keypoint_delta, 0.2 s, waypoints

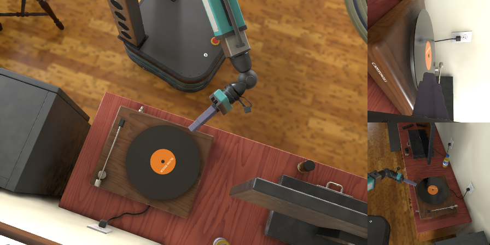R 42 1301 283, -74 21 -64, -28 -96 2, 0. Camera 1410, 1 97 23, 100 -1 0

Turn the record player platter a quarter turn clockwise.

R485485492506524507501527508
